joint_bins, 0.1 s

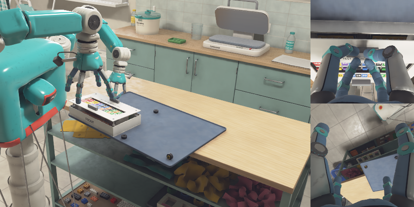R joints 129 58 -95 102 -51 87 155, 391 -150 367, 0 0 -100, 0 100 0, 126, tips 0 -73 123, 72 0 123, 0 72 123, -72 0 123. L joints 71 112 -93 133 -74 59 47, 252 412 105, -9 -22 -97, 93 34 -16, 12, tips 0 12 119, 16 0 121, 0 -13 122, -15 0 122. Torso joints 450. Base. Camera 818 -1023 756, -22 89 -40, 97 26 4

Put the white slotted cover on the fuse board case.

128 128 128 128 128 128 128 255 128 128 128 128 128 128 128 128 128 128 128 128 127 128 128 128 127 127 128 1 128 128 128 128 128 128 128 128 128 128 128 128 128 128 128 128
